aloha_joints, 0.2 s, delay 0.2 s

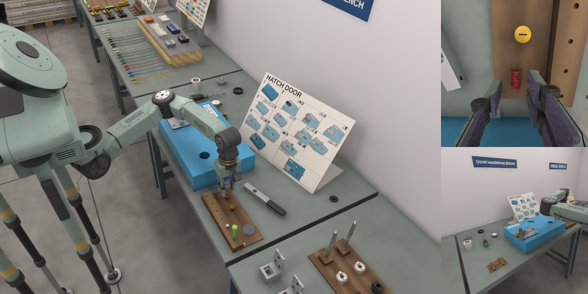R joints -25 100 82 103 79 96 10, 661 -228 67, 0 0 -100, -100 -1 0, 31. Torso joints 608. Base. Camera 258 -981 1042, 33 67 -67, 90 -45 0
[-0.435, 1.739, 1.430, 1.804, 1.378, 1.668, 0.175, 0.26, 0.608, 0.000, 0.000, 0.000]

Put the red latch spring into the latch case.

[-0.434, 1.733, 1.439, 1.808, 1.386, 1.661, 0.173, 0.26, 0.608, 0.000, 0.000, 0.000]
